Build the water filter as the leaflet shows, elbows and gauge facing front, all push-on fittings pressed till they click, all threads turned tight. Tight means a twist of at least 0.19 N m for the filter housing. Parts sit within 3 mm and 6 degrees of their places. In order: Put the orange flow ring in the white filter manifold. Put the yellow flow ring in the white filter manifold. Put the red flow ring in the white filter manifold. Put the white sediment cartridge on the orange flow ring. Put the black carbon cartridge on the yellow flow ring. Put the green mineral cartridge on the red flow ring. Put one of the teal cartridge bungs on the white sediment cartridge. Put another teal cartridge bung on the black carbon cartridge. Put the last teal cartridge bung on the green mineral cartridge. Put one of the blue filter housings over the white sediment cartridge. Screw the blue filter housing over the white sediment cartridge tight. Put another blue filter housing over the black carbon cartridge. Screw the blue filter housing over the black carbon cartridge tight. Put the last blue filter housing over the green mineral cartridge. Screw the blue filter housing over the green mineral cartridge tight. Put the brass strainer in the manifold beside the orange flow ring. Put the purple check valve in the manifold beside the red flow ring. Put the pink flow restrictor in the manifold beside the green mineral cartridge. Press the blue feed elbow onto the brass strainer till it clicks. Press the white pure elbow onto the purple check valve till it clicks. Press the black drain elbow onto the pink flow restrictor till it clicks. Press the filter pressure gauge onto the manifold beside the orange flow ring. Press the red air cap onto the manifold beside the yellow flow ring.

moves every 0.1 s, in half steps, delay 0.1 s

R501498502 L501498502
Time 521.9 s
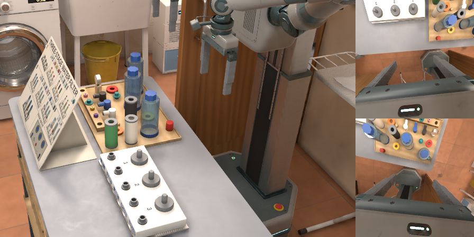C534 R501700697500600500454500589128e460647770 L543703598500600500454500589128e624611582

B500502500
B501507499
B502515498
B502523497
B503530496
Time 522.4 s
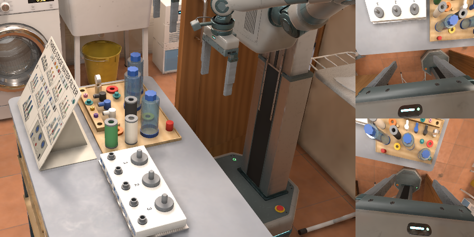C534 R502700695500600500454500589128e461647767 L544702595500600500454500589128e624611579

B504537495
B505543494
B505549493
B506554492
B506558492
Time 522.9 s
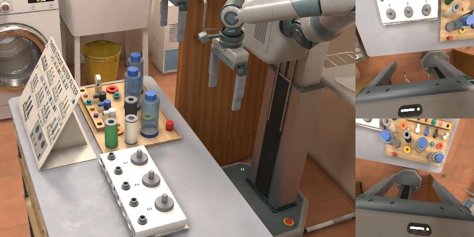C534 R511700673500600500457500590128e472647746 L550703572500600500457500590128e630611553

B507561491
B507565491
B507568491
B507569491
B508569490
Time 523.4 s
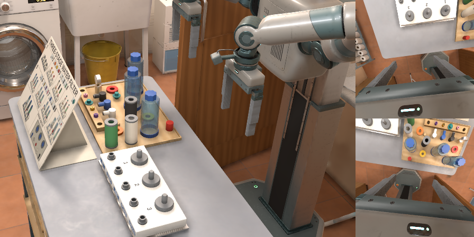C534 R521700642500600500460500592128e485647717 L558703540500600500460500592128e637611519

B508569490
B508568490
B507566491
B507563491
B507560492
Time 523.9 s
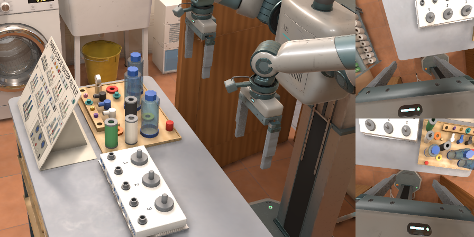C534 R531700611500600500463500593128e497647687 L564703507500600500463500593128e642611483

B506556492
B505551493
B505546494
B504540495
B503533495
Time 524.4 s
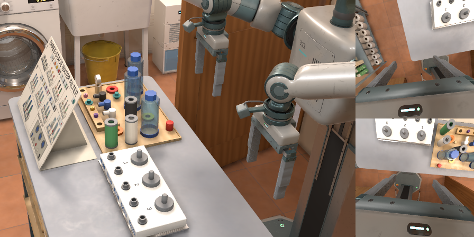C534 R538700587500600500465500594128e506647665 L568703483500600500465500594128e645611457

B503526496
B503519497
B501511498
hold
hold
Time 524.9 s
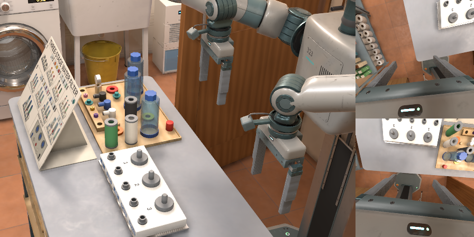C534 R540700580500600501466500594128e509647658 L568703475500600500466500594128e645611449

hold
hold
hold
hold
hold
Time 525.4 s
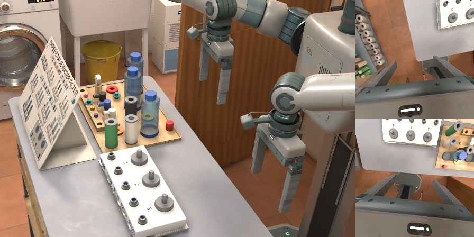C534 R540700580500600500466500594128e509647658 L568703476500600500466500594128e646611449

hold
hold
R478500513500522500460
R451500520499548498460
R417502529499576496460
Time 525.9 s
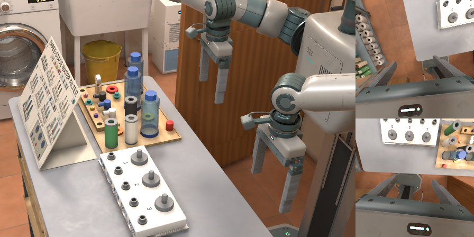C534 R536700581501600500478500597089e509647660 L569703475500600500466500594128e646611449

R396502538500596494471
R384502543502608494500e511504565
R380502544504612495500e511500557
R380502544504612495500e511500544
R380502544505612495500e509500536
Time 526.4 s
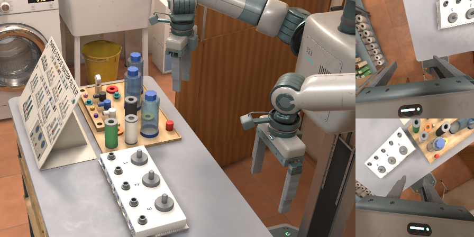C534 R514701589506600499547498588060e510648672 L568703476500600500466500594128e646611449

R380502544505612495500
R380502544507612496500
R380502544508612494500
R380502544510612494500
R381502542510612494500
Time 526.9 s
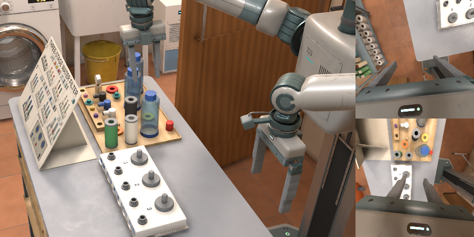C534 R484702599511599498599490513060e512649677 L568703476500600500466500594128e646611449

R381502540512612495500
R381502542512612493500e491492456
R381502542514610494500e489494441
R385500539514606494500
R393500535514600494500
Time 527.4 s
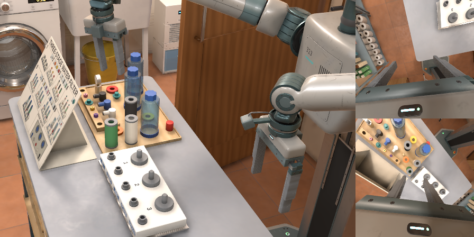C534 R458702608515599496573486433060e510648668 L568703476500600500466500594128e646611449

R404506532514590495500
R418512527513576497500
R445512518511552499500
R475506510506526500500
hold
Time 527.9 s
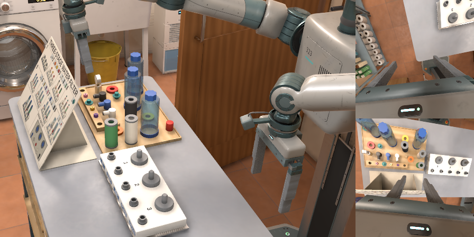C534 R441705613518598496529491405060e507651650 L568703476500600500466500594128e646611449

hold
R504498501499500502500
hold
hold
hold
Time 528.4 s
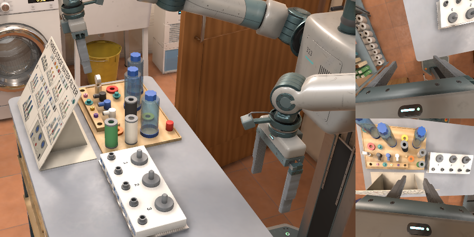C534 R441705613517598496529491405060e507651650 L568703476500600500466500594128e646611449

hold
R506498502
R508496502
R510496503
hold
hold
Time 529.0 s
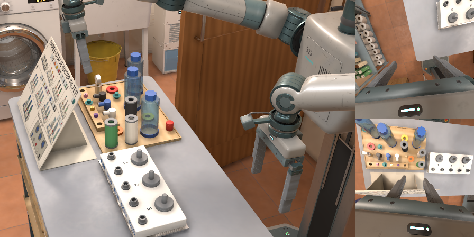C534 R441704613517598496529491405060e507650652 L568703476500600500466500594128e646611449

hold
R511514505497478503500
R522532510494454507500
R534556518491424510500
R541568524489404511500
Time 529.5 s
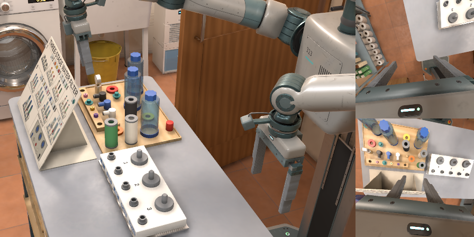C534 R443708614515599497545490411060e508652661 L568703475500600500466500594128e646611449

R545578525487392511500
R547580524489388511500
R548582522490386512500e511540574
R548580522491384510500e513540566
R548580522493384509500e513538558
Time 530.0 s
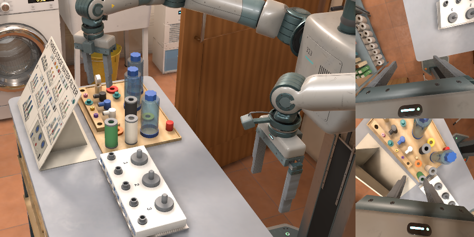C534 R453726619507600499596493475060e510660680 L568703476500600500466500594128e646611449

R547580524495384509500
R546588523497388510500
R542598520498396508500
R529614514500426506500
R516626509499458504500
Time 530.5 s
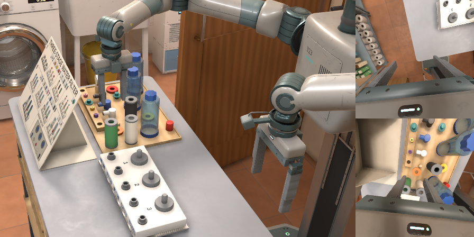C534 R462746624501600500583499556060e514671691 L568703476500600500466500594128e646611449

R507618504
R504596501500496500500
R504556501e497522489
hold
R502502501
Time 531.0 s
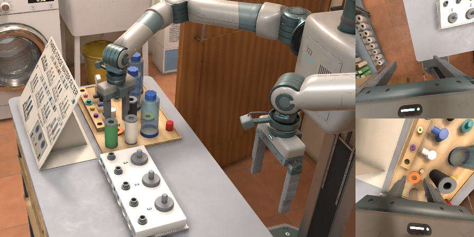C534 R464767624500600500576500565060e514679691 L568703476500600500466500594128e646610449

hold
hold
hold
R502498501
hold
R500496500
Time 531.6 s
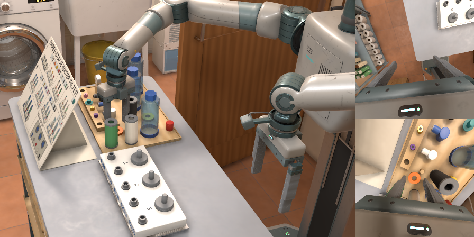C534 R464767624500600500576500565060e514679691 L568703476500600500466500594128e646610449

hold
hold
hold
R502510499
R503522497
R505536497
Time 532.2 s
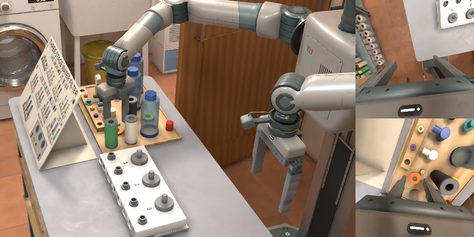C534 R463768624500600500576500565060e513679690 L568703476500600500466500594128e646610449

R502538499
R502526501
R501512502
hold
R501498502500500500479
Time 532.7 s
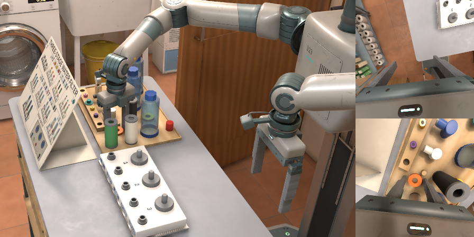C534 R464774624500600500576500565060e513683689 L568703476500600500466500594128e646610449

hold
R502498501
hold
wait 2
R502470501
R502438501
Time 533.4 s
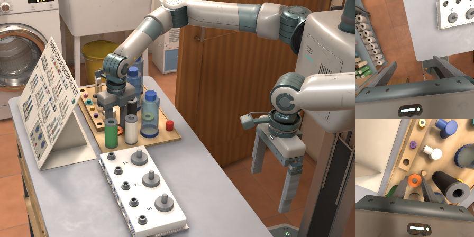C534 R464773624500600500576500565045e513682689 L568703476500600500466500594128e646610449

R503398497
R508376494
R510360486
R515362475e498432491
R530390444500498500500
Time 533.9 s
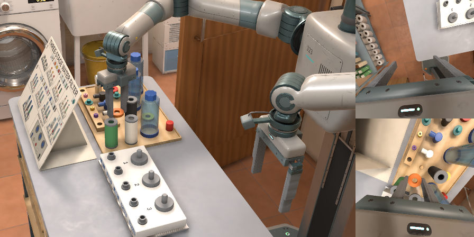C534 R465747621500600500576500565045e514670691 L568703476500600500466500594128e646610449

R545428411
R559464386501496498500
R562488372
R565506371500496500500
R565520371
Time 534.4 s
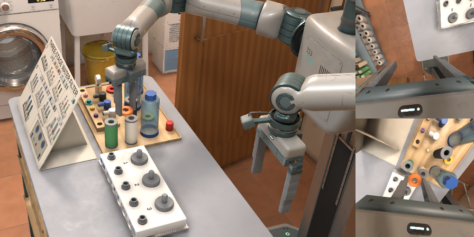C534 R476739597500600501574500567045e509665676 L568703476500600500466500594128e646611449

R563534378498496499500
R558548389e483520404
R542562422498498499500e489528428
R524566459e494536461
R510550488
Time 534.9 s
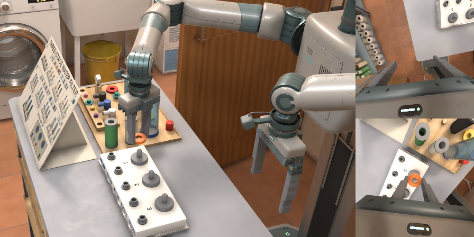C534 R487750576500600501573499568045e505670658 L568703475500600500466500594128e646610449

hold
hold
hold
hold
R499504502
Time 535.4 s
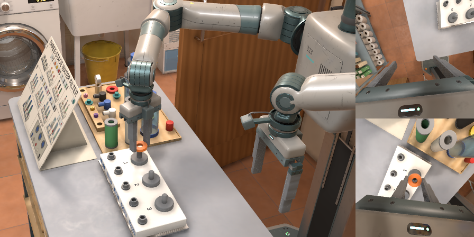C534 R487753576500600500573500568045e505672658 L568703476500600500466500594128e646610449

R499510502
R499518502 L501498502
R501522502
R501530502
R501534502
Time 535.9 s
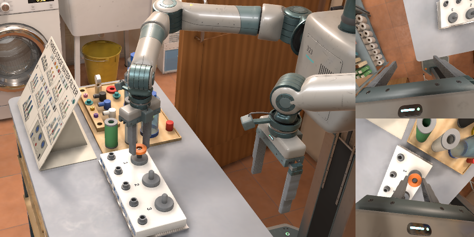C534 R487757576500600500573500568045e505675658 L568703475500600500466500594128e646610449

R501532502
R502524501
hold
hold
R501500502
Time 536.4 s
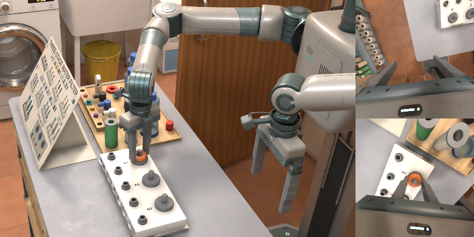C534 R487762576500600500573500568045e505678657 L568703475500600500466500594128e646610449

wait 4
R501498504
hold
hold
hold
R501498502500500500513
hold
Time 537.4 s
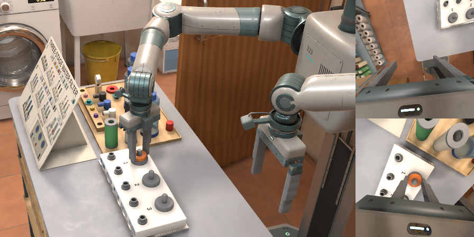C534 R486762576500600500573500568045e505678658 L568703475500600500466500594128e646610449

hold
hold
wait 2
R501470502
R501442511
R503410534500498500500
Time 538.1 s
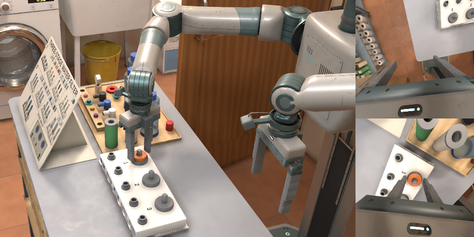C534 R486758576500600500573500568058e505675658 L568703475500600500466500594128e646610449

R506398562500496500500
R506394591500494500500
R506398605500492500500e521444595
R508404614500492500500e528450601
R507410616501492498500e534452601
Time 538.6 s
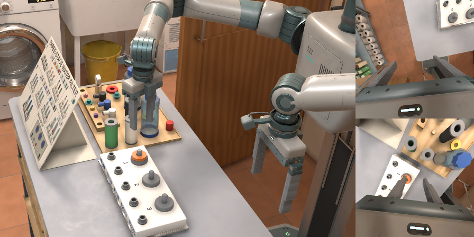C534 R487736594499600500570501572058e509663677 L568703476500600500466500594128e646610449

R509428625501492498500
R509448633501492498500
R509472641502490501500
R509488646502490501500
R509504646502490499500
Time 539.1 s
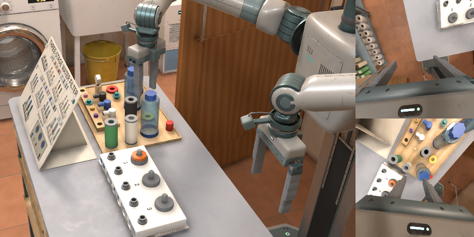C534 R489726620499600499565501576058e518659698 L568703476500600500466500594128e646610449

R509518639501492498500
R508556614501492498500e559528581
R506594585
R505624551502496501500
R503632528
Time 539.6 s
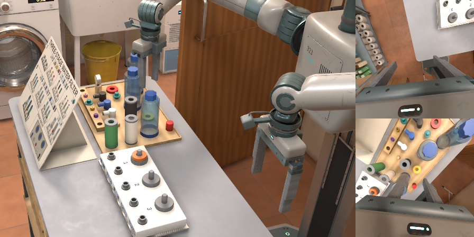C534 R490740647500600500560500580058e533668721 L568703476500600500466500594128e646611449

R503618511
R503594503
R504554501
R504524501
hold
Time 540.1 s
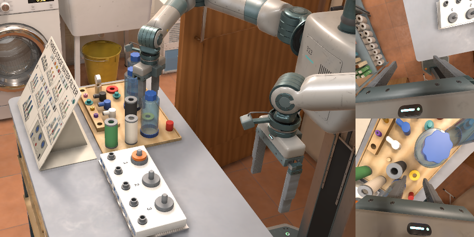C534 R490759648500600500560500580058e533674721 L568703476500600500466500594128e646611449

hold
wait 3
R501498498
hold
hold
R502498499
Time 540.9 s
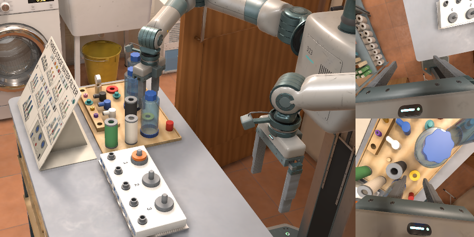C534 R490759648500600500560500580058e533675720 L568703476500600500466500594128e646611449

hold
hold
R504518501500500500497
R504540501
R504560501e491516489
R502566499
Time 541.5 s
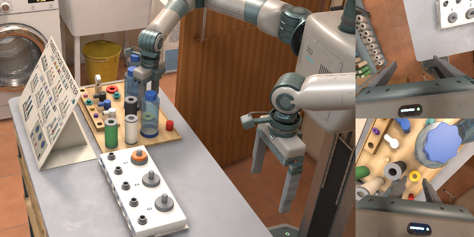C534 R490765648500600500560500580055e532677720 L568703476500600500466500594128e646611449

R502558501
R504544499
R504522499
R504508501
R502500501
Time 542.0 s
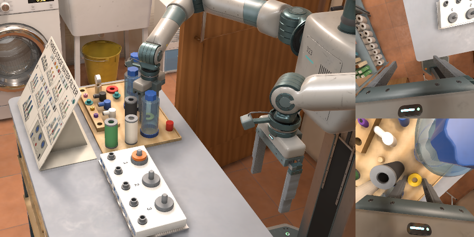C534 R491774648500600500560500580055e531680718 L568703476500600500466500594128e646611449

R502498501500500500484
hold
hold
hold
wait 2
R502470501
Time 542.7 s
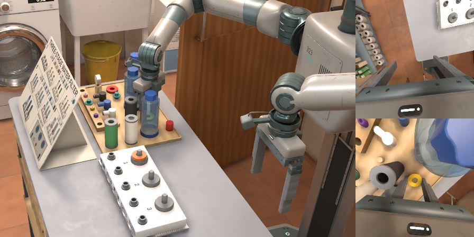C534 R491774648500600500560500580046e531680718 L568703476500600500466500594128e646611449

R502438501
R500396500
R502372499
R501354496e505450505
R505352491501498498500e500446500
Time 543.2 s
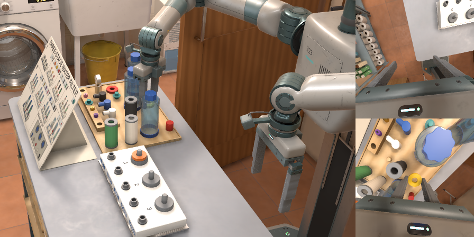C534 R491753648500600500560500580046e533673721 L568703476500600500466500594128e646611449

R504354476501492498500e488446484
R506364456500486500500e477444469
R508396419500474500500
R511432387500466500500
R513468363501458498500
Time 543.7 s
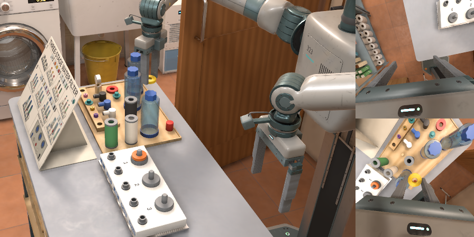C534 R491727638500600500551500586046e530663717 L568703476500600500466500594128e645610449

R513488354500456500500
R514506352500454500500e433488376
R513516354498454501500
R515530357498456501500
R514542359498456501500
